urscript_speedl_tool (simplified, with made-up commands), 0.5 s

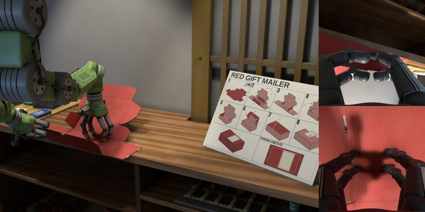R -250 555 1348, 0 100 2, -86 -1 51, 52, tips 18 -34 146, 18 33 147, -18 33 146, -18 -34 146. L -463 536 1315, 31 69 66, -95 17 26, 0, tips 0 2 147, 18 -11 108, -18 -11 108, -18 11 108. Base. Camera 572, 0 31 95, 100 2 0

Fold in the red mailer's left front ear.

right: speedl(in_tool([0.000, 0.001, 0.000, 0.00, 0.00, 0.01]), a=5)
right: rq_move(120)
right: set_thumb([0.000, 0.003, 0.000])
right: set_index([0.000, 0.000, 0.000])
right: set_middle([0.000, 0.000, 0.000])
right: set_ring([0.000, 0.003, -0.001])
left: speedl(in_tool([-0.024, 0.056, 0.009, -0.16, 0.25, 0.25]), a=5)
left: rq_move(255)
left: set_thumb([0.000, 0.000, 0.000])
left: set_index([0.000, 0.000, 0.000])
left: set_middle([0.000, 0.000, 0.000])
left: set_ring([0.000, 0.000, 0.000])
set_base([0.000, 0.000, 0.000])
